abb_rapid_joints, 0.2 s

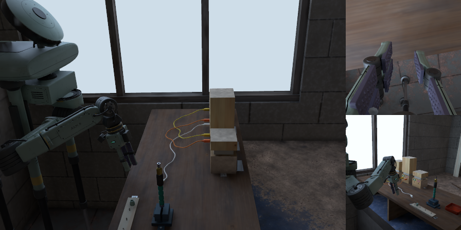R joints 95 89 -65 141 98 -96 47, 540 -127 64, 25 0 -97, -1 -100 0, 30. Torso joints 565. Base. Camera 1039 -1153 768, -26 87 -41, 96 27 -5
MoveAbsJ [95.1,89.2,-65.5,141.3,97.9,-95.9,46.8], vmax, fine, tool0;
g_MoveTo 30.4;
Set_torso [565.2];
Set_base [0.0,0.0,0.0];

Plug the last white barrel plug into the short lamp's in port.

MoveAbsJ [94.2,89.9,-65.8,140.6,97.4,-95.8,49.1], vmax, fine, tool0;
